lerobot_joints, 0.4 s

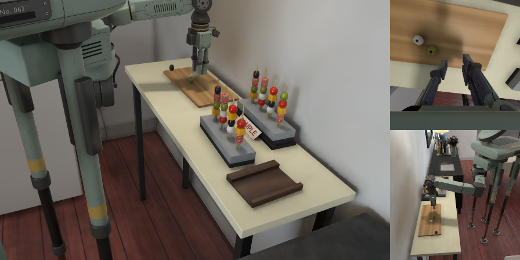R joints -55 102 81 95 77 98 -24, 741 54 102, -1 0 -100, -30 -95 1, 33. Torso joints 597. Base. Camera -249 -710 598, 67 52 -53, 63 -78 4
{"j1.pos": -55.0, "j2.pos": 101.7, "j3.pos": 81.3, "j4.pos": 95.4, "j5.pos": 76.9, "j6.pos": 97.6, "j7.pos": -24.5, "grip.pos": 28, "t1.pos": 596.9, "forward.pos": 0.0, "left.pos": 0.0, "turn_left.pos": 0.0}

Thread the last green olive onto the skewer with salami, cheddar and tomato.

{"j1.pos": -56.0, "j2.pos": 99.6, "j3.pos": 84.2, "j4.pos": 87.8, "j5.pos": 80.7, "j6.pos": 96.0, "j7.pos": -16.6, "grip.pos": 27, "t1.pos": 596.9, "forward.pos": 0.0, "left.pos": 0.0, "turn_left.pos": 0.0}
